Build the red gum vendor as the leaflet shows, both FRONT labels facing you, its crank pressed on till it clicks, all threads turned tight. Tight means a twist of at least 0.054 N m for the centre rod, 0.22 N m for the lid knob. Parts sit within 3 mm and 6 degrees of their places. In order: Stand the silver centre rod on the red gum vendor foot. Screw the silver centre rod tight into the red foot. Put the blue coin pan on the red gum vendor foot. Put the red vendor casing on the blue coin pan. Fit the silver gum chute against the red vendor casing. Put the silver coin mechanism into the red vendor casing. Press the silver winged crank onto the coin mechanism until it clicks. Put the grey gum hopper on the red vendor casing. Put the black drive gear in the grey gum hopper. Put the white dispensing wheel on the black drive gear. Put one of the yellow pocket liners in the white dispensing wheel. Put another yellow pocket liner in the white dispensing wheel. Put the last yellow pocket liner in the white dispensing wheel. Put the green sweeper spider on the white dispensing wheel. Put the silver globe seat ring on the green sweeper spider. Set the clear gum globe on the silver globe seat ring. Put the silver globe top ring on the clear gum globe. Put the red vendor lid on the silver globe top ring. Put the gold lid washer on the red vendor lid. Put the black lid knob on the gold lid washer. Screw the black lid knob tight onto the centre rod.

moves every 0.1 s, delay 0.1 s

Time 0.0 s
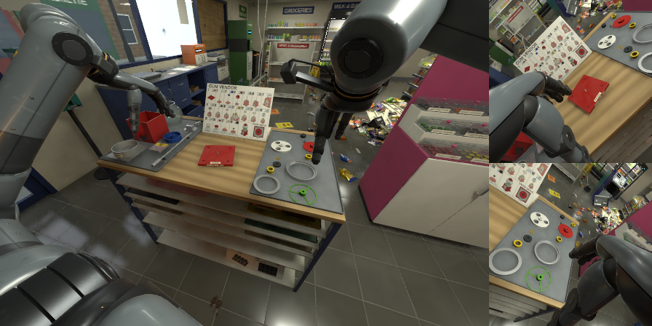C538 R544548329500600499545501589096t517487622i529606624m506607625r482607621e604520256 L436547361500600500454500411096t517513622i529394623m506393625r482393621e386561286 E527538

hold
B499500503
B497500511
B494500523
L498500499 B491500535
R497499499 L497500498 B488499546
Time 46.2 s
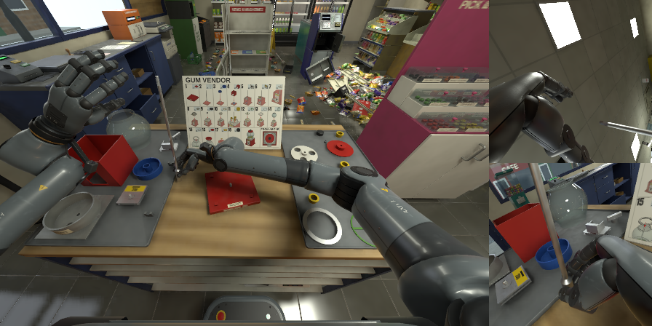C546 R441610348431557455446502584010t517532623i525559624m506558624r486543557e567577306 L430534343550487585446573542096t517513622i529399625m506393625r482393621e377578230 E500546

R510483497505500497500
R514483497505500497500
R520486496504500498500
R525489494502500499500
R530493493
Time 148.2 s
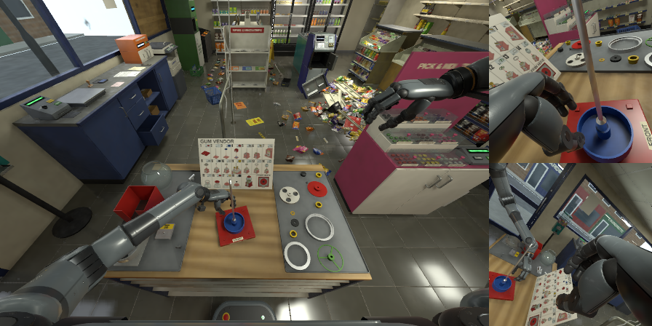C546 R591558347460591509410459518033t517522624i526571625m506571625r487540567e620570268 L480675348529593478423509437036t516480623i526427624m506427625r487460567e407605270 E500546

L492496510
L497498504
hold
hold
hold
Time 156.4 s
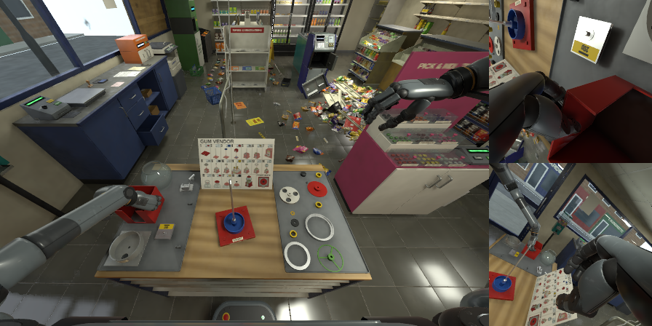C546 R591558347460591509410459518033t517522624i526571625m506571625r487540567e620570268 L388675356473575561410459511002t517460624i525439625m506445625r487448621e383585254 E500546

hold
Lt503475488i499514495m500511495
Lt503472486i499516494
Lt504469484i499518493m500513494
hold
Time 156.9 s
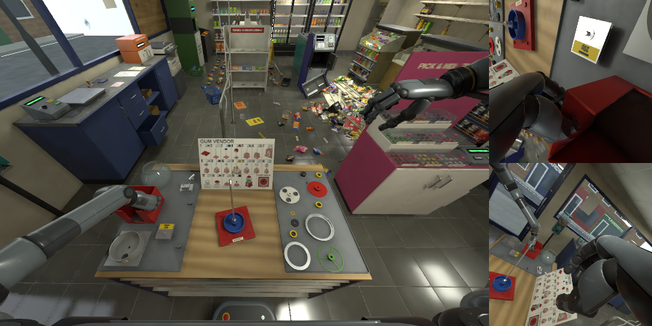C546 R591558347461591509410459518033t517522624i526571625m506571625r487540567e620570268 L388675356474575561409459511000t517459623i525441624m506446625r487448621e383585254 E500546

L500500499500500501500t504469483
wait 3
L500497499
L499493499
L499484500
L500476501
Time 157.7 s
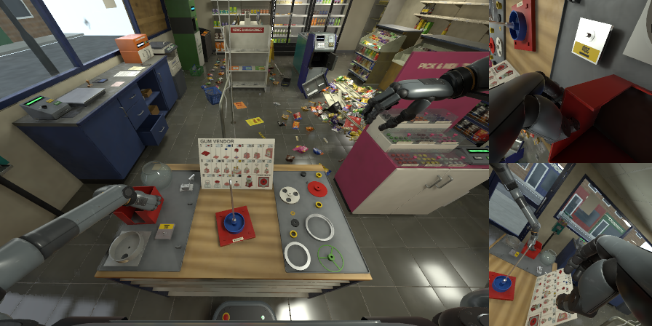C546 R591558347461591509410460518033t517522624i526571625m506571625r487540567e620570268 L388673355474575560409460512000t518459623i525441624m506447625r487448621e383585253 E500546

L501477500t503470484m500512493
L501481499
L500488500
hold
hold
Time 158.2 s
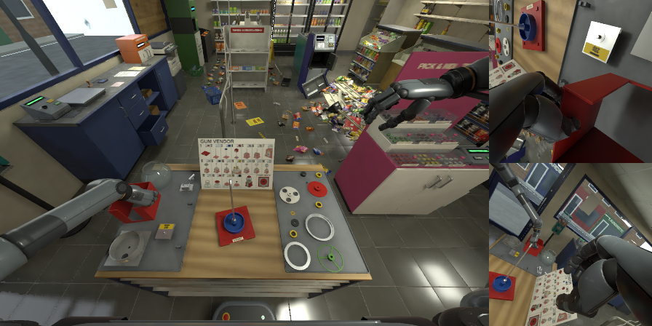C546 R591558347461591509410459518033t517522624i526571625m506571625r487540567e620570268 L388665355474575560409459511000t519459623i525440625m506448625r487448621e379580252 E500546

Lt501470484
L501498499
L505495500
L509490501499501501500
L517483503499501500500
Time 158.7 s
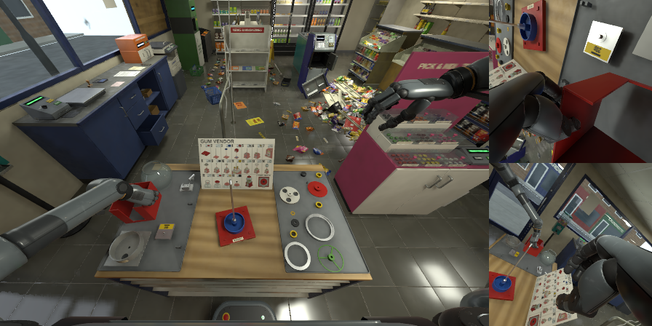C546 R591558347461591509410460518033t517522624i526571625m506571625r487540567e620570268 L390664356474575560409460512000t519459623i525440625m506448624r487448621e380579252 E500546

L525477506498501499500
L533470507497501498500e498490508
L538466507497501497500e498489510
L539464506497501498500t500471484i498519491e499490510
L540462504497501499500e500491511
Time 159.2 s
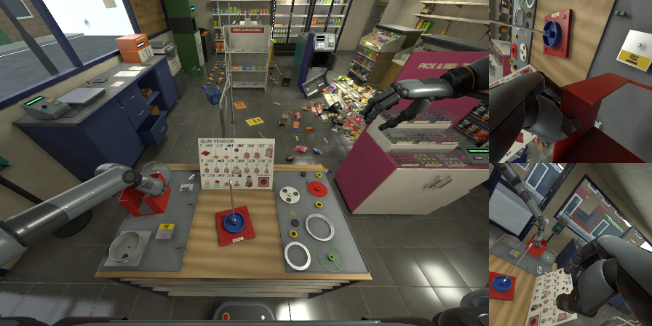C546 R591558347461591509410460518033t517522624i526571625m506571625r487540567e620570268 L406650359479580557408465515000t519459623i525440625m506448624r487448621e379575255 E500546

L539462502497501499500e500490511
L538462501497501500500
L538461499497501501500
L539461498498500501500
L539461496498500502500
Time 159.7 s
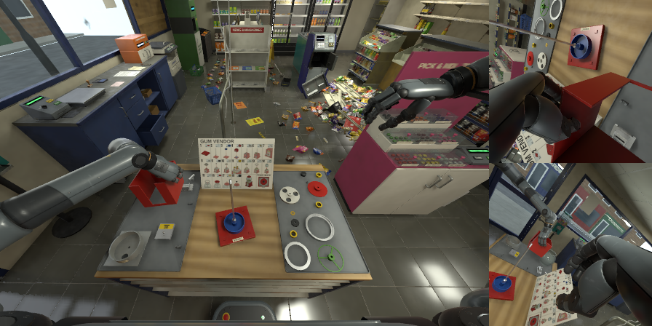C546 R591558347461591509410460518033t517522624i526571625m506571625r487540567e620570268 L427629359481583552407467519000t518459623i525441624m506448624r487448621e379570261 E500546

L538460494498499503500
L537460492499499503500
L537460490500498504500
L536460489500497504500
L536460488501497504500t500471485i499518493m500512493
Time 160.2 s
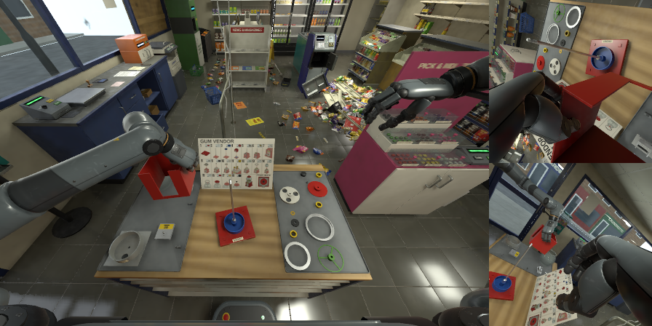C546 R591558347461591509410460518033t517522624i526571625m506571625r487540567e620570268 L448608355476583550408463517000t518459623i525441624m506448624r487448621e382567269 E500546

L536460487502497505500
L534460485503496505500
L534461484504495504500
L534463484505495504500
L535468485505496504500
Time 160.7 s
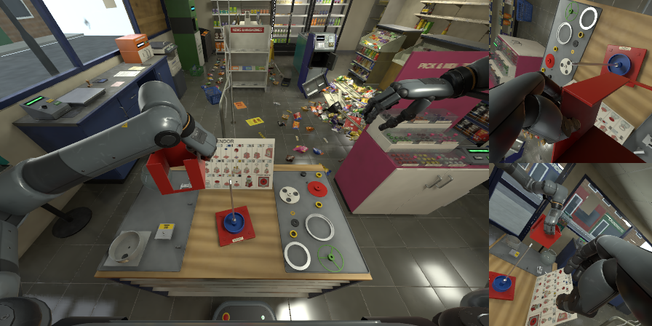C546 R591558347461591509410460518033t517522624i526571625m506571625r487540567e620570268 L466587348466579552410457508000t518459623i525440624m506448624r487448621e388564282 E500546

L537475486504496503500
L541484489503497502500
L544493491
L545498493t499472486i499519492
L543501494
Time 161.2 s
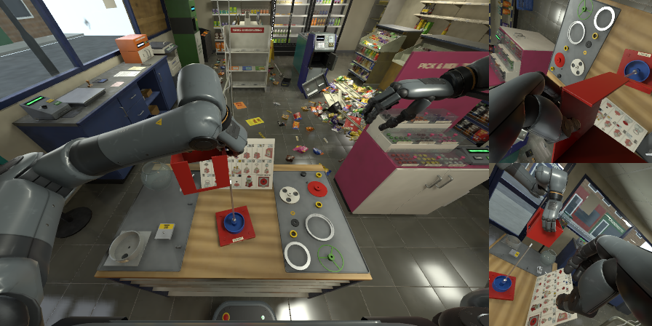C546 R591558347461591509410460518033t517522624i526571625m506571625r487540567e620570268 L488578342461575554411454500000t518459623i525440624m506448624r487448621e403561297 E500546

L537506494
L531513494
L521522496
L512530497
L504537498
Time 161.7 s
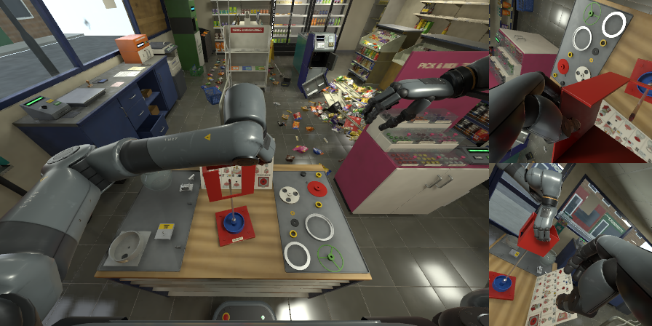C546 R591558347461591509410459518033t517522624i526571625m506571625r487540567e619570268 L505586340461575554411454500000t518459623i525440624m506448624r487448621e418562306 E500546

L500541499
L499543499
L499543499
L500542498
L500542498
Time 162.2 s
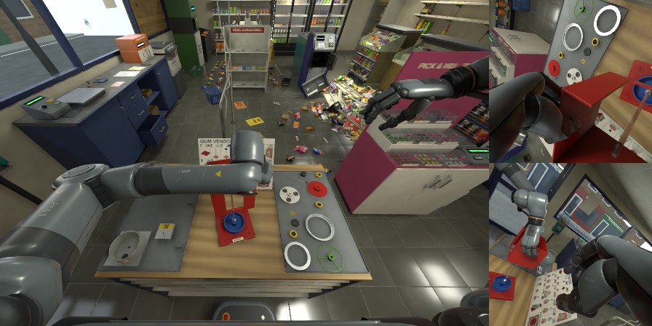C546 R591558347461591509410460518033t517522624i526571625m506571625r487540567e620570268 L506610340462575554411454500000t518459623i525440624m506448624r487448621e417573302 E500546

L500543498
L499542499
L499542499
L500543499t498472485m500513492
L500543498
